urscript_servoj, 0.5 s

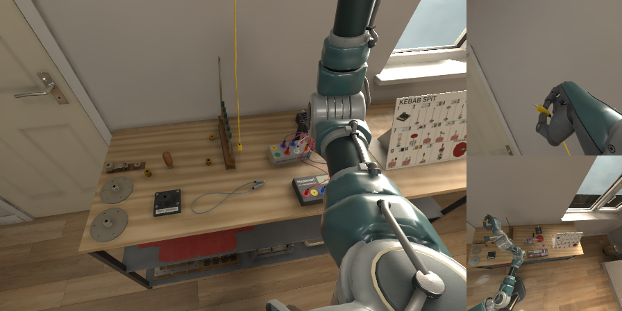R joints 74 41 1 105 48 -84 67, 564 -286 780, 71 63 -31, 69 -59 42, 1, tips 19 34 107, 19 56 107, 7 45 63, -10 43 56, -22 42 51. Torso joints 782. Base. Camera 121 -45 740, 56 -33 -76, -51 -86 0
servoj([1.2861, 0.7155, 0.0169, 1.8380, 0.8353, -1.4730, 1.1718])
rq_move(251)
set_thumb([0.019, 0.034, 0.107])
set_index([0.019, 0.056, 0.107])
set_middle([0.007, 0.045, 0.063])
set_ring([-0.010, 0.043, 0.056])
set_little([-0.022, 0.042, 0.051])
set_torso([0.782])
set_base([0.000, 0.000, 0.0000])

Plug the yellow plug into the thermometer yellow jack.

servoj([1.0642, 0.7128, 0.1011, 1.9724, 0.8196, -1.4115, 1.1819])
rq_move(255)
set_thumb([0.020, 0.048, 0.100])
set_index([0.022, 0.041, 0.097])
set_middle([0.007, 0.046, 0.062])
set_ring([-0.010, 0.043, 0.055])
set_little([-0.021, 0.041, 0.051])
set_base([0.000, 0.000, 0.0002])
